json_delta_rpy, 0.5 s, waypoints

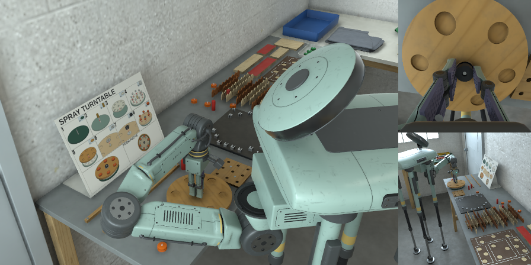R 350 -280 68, 0 1 -100, -51 -86 0, 27. Base. Camera 468 742 992, -10 -82 -56, -99 12 -1

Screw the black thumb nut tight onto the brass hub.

{"arm": {"position": {"x": -1.5, "y": 0.5, "z": -0.1}, "rotation": {"roll": -0.5, "pitch": 0.4, "yaw": -67.8}, "grip": 0.00}}
